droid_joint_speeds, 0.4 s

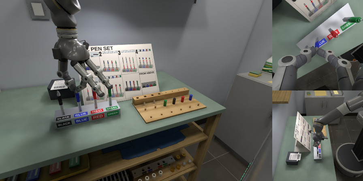R joints -31 52 -35 88 21 60 112, 678 79 156, 2 2 -100, -83 -56 -3, 0, tips 0 -16 176, 30 125 157, 0 8 175, -30 125 157. Torso joints 868. Camera 169 194 389, 69 -56 -46, -62 -79 3

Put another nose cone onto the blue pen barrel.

[-0.30, 0.19, -0.47, 0.02, 0.38, 0.19, 1.54, 1.00, 0.000, 0.000, 0.000, 0.000, 0.000, 0.000, 0.000, 0.000, 0.000, 0.000, 0.000, 0.000, 0.000]
